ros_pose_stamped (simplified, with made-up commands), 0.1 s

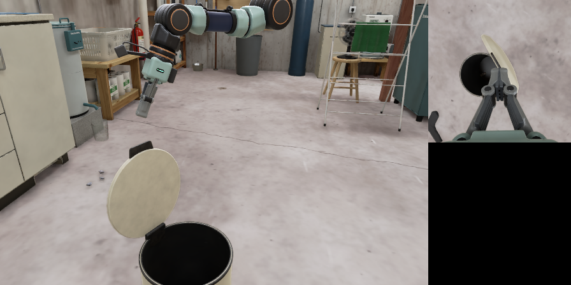R 285 -301 701, 29 -30 -91, -82 -56 -8, 0. Camera 967 5 941, -90 -16 -41, -18 98 1
pose: {position: {x: 0.2848, y: -0.3007, z: 0.7015}, orientation: {x: 0.860, y: -0.464, z: 0.204, w: 0.062}}
gripper: {position: 0.0000}

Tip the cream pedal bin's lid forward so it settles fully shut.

pose: {position: {x: 0.2808, y: -0.3340, z: 0.6565}, orientation: {x: 0.830, y: -0.513, z: 0.207, w: 0.068}}
